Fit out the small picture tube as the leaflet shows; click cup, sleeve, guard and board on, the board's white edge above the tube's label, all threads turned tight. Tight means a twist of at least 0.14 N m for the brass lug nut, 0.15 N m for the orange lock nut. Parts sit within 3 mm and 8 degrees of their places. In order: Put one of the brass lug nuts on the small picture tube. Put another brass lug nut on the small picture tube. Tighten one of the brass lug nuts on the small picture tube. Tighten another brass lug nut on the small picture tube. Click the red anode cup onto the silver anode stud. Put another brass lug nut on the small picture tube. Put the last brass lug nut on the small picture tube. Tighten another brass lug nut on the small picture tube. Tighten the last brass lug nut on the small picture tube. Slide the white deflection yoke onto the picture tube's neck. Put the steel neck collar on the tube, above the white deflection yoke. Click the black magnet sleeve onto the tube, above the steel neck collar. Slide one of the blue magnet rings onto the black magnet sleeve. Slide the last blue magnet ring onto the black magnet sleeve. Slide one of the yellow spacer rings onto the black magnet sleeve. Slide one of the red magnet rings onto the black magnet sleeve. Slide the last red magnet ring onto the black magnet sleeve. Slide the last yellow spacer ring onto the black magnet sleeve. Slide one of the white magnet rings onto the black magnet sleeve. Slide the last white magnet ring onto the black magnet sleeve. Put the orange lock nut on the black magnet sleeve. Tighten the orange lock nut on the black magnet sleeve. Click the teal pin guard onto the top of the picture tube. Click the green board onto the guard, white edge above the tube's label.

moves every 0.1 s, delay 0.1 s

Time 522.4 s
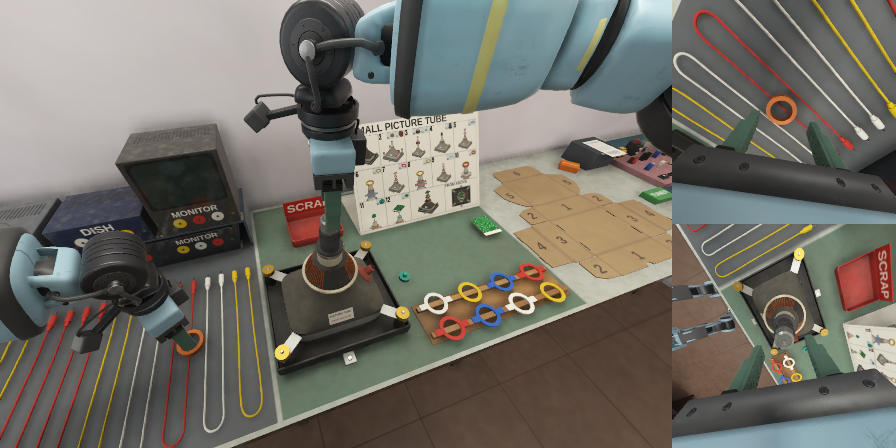C544 R497565323500600500487500599063e566510291 L424627302500600500426500567066e364549258 E500544

R558489496500484500500e553496487
R560500495500483500500e555504486
R556518495500483500500e552515488
R550532495500483500500e546521489
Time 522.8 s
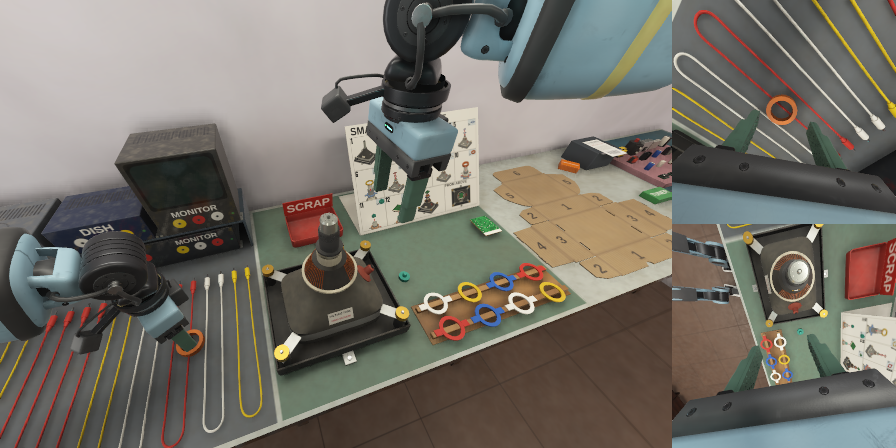C544 R521562321500600501463499593064e587508285 L423627302499600500426500567066e363549258 E500544

R546542496499484500500e541525489
R542545497499485500500e537526488
R541546497500485499500e533525487
R541546496500484499500
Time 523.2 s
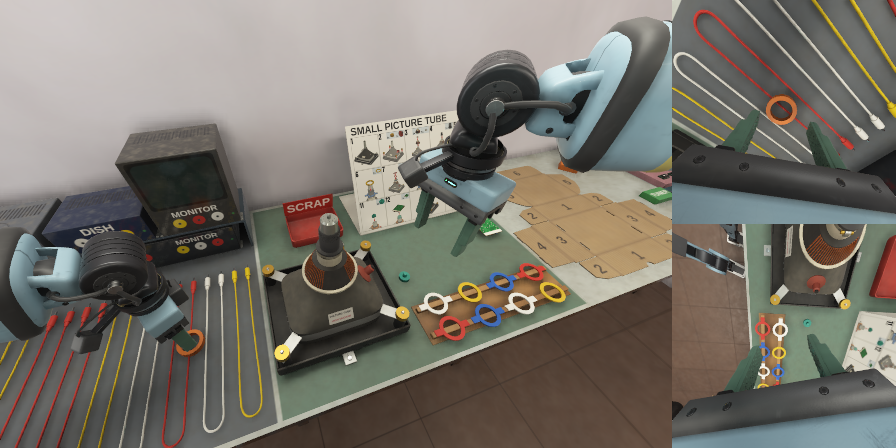C544 R541581319499600500442500581064e606519280 L423627302500600500426500567066e363549258 E500544

R541547496500484500500
R541547496500485500500
R541546497500485500500
R540546497500485500500e520520482
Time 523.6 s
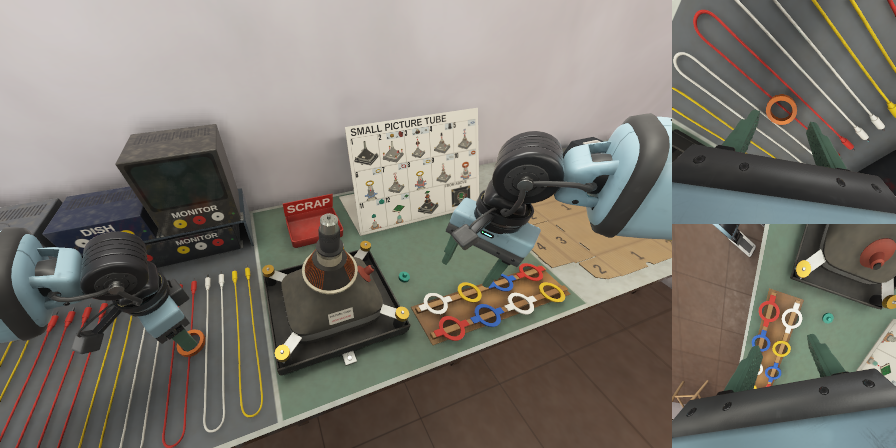C544 R559601318500600500424500565064e619531273 L423627302499600500426500567066e363550258 E500544

R540545496500485500500
R539543497501486500500
R532536497501488500500
R524527498500491500500
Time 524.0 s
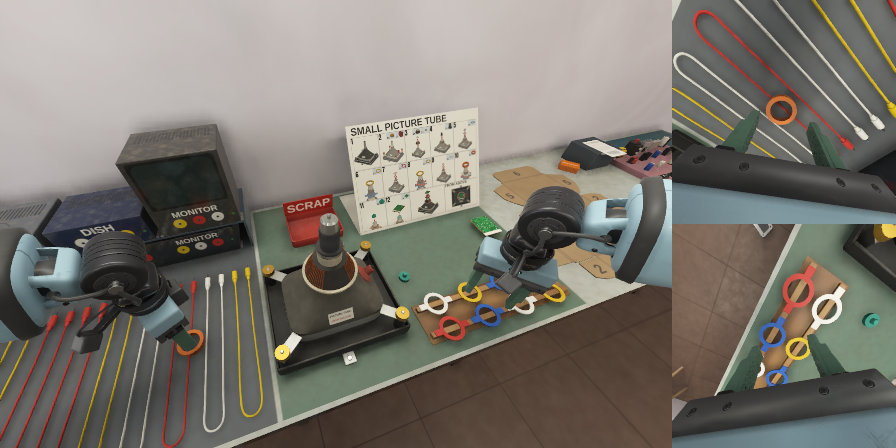C544 R576621316500600500412500547064e628540264 L423627302499600500426500567066e363549258 E500544

R512514500500495500500
R504504499
hold
hold
